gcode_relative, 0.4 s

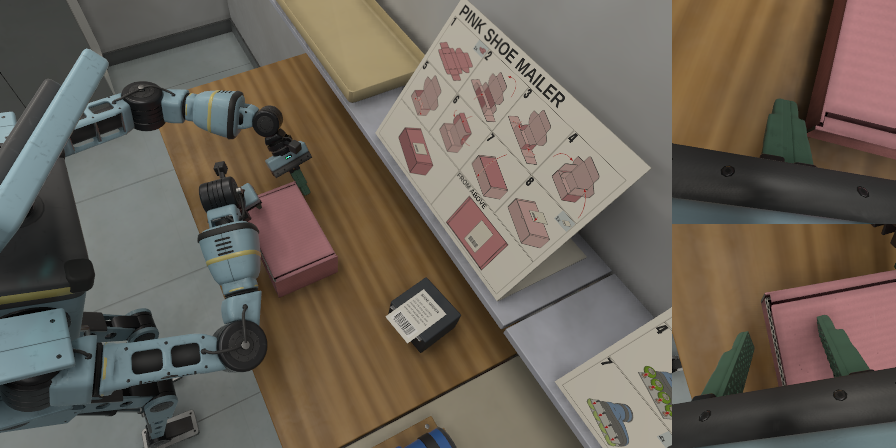R 504 45 914, 25 36 -90, 96 2 27, 61. L 680 77 863, 17 -63 -76, -98 -7 -16, 0. Base. Camera 404 -673 1905, 24 49 -84, 90 -45 0

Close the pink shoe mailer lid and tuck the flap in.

T1 G91 G1 X-0.7 Y0.3 Z-5.2 A-0.1 B0.2 C0.0 S60.9
